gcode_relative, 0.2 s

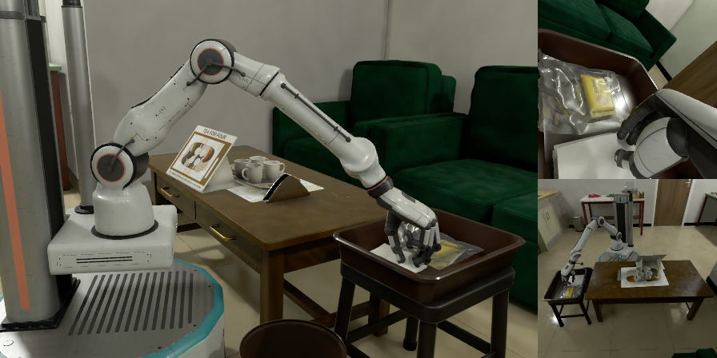R 779 -171 -26, 2 -1 -100, 94 -34 2, 17, tips 21 47 176, 34 85 178, 9 86 178, -14 58 94, -31 56 85. Base. Camera 272 -1232 490, 13 95 -27, 99 -13 1

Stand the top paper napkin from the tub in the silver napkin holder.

G91 G1 X-1.1 Y0.7 Z-0.6 A0.0 B0.0 C0.0 S13.3
M100 (thumb) 0.0 3.1 -0.7
M100 (index) -0.4 -3.6 -0.9
M100 (ring) 0.0 0.0 -2.1
